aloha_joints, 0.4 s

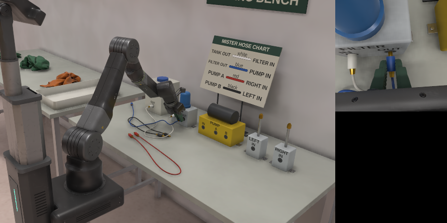R joints -19 48 78 -21 26 35, 722 129 53, 50 1 -86, 2 -100 0, 14. Torso joints 399. Base. Camera -521 -1098 774, 64 68 -36, 74 -67 3
[-0.335, 0.843, 1.368, -0.371, 0.453, 0.615, 0.13, 0.399, 0.000, 0.000, 0.000]

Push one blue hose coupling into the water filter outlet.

[-0.327, 0.874, 1.325, -0.397, 0.440, 0.632, 0.00, 0.399, 0.000, 0.000, 0.000]
